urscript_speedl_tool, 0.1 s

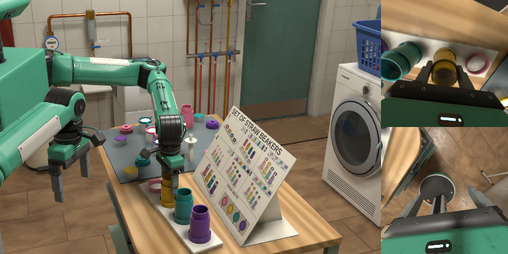R -278 604 988, 0 100 0, -30 0 -95, 110. L -54 795 1298, 0 100 -1, -46 1 89, 57. Base. Camera 873, 1 41 91, 100 -2 0

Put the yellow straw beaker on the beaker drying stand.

speedl(in_tool([0.000, 0.000, 0.000, 0.00, 0.00, 0.00]), a=5) # right
rq_move(0) # right
speedl(in_tool([-0.002, 0.001, 0.006, 0.00, 0.00, 0.00]), a=5) # left
rq_move(79) # left
set_base([0.000, 0.000, 0.00])
